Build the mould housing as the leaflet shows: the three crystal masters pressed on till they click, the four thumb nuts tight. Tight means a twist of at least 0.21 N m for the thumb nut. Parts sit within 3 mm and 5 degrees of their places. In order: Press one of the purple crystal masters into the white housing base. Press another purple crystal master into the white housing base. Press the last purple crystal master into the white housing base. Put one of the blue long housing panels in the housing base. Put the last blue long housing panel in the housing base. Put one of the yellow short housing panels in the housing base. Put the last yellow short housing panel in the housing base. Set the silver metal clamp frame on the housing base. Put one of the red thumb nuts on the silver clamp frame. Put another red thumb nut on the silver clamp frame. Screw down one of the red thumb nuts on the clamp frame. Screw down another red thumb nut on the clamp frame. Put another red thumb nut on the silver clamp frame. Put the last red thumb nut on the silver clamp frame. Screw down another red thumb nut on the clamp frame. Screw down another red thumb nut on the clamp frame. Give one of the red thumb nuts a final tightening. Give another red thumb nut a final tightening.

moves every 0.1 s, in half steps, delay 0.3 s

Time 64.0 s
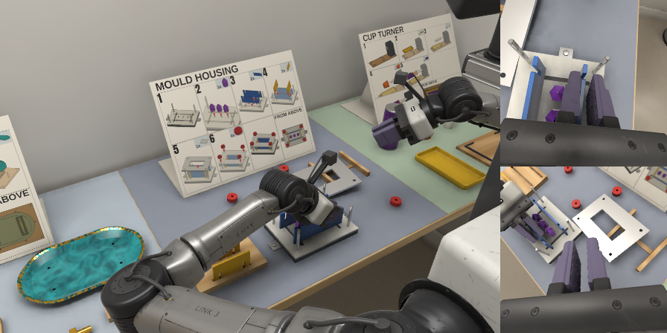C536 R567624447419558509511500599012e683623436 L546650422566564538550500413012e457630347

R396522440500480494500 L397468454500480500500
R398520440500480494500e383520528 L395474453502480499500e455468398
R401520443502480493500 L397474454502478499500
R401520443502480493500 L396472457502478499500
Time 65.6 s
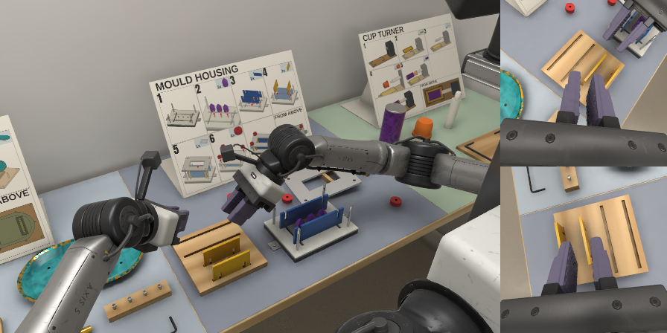C536 R482642399438570466452500588020e590633434 L459625385534559573591500457012e444604271

R501518502
R501504504 L498500501500498500500
hold
hold
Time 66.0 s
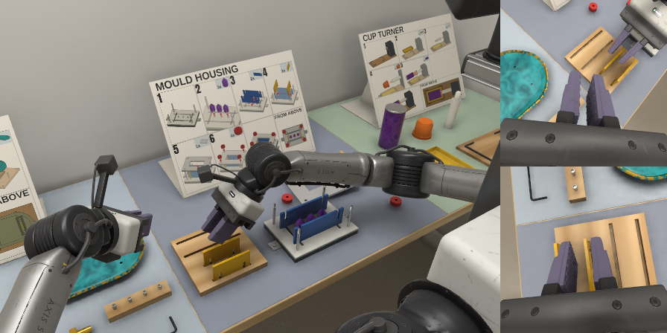C536 R479648397438570465450500587020e585635430 L452623382531557576592500462012e445602266

hold
hold
R501498502
hold
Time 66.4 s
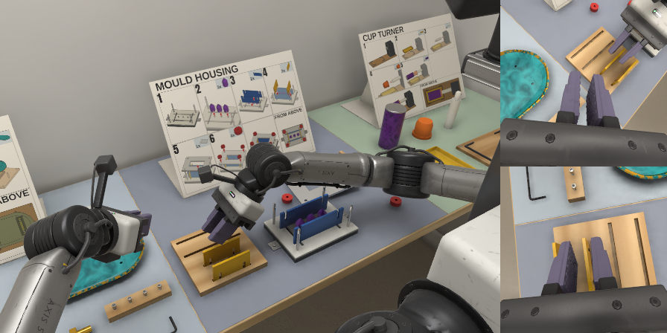C536 R479648397438570465451500587020e585635430 L452623382531557576593500462012e445601265

hold
hold
R502518499
R504534499
R503540497501498498500
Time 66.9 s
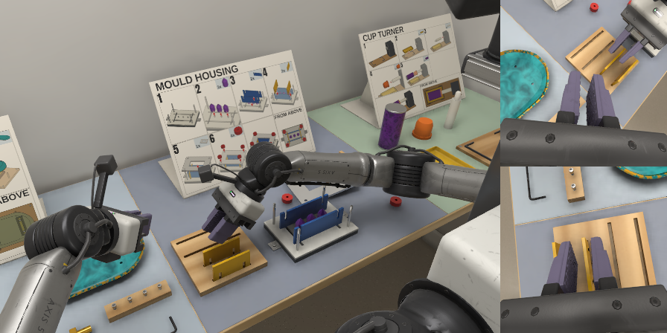C536 R479648398438570465451500587020e585635430 L452623382531557576593500462012e445602265

R501534498
R498518501500500500500
hold
R500500500
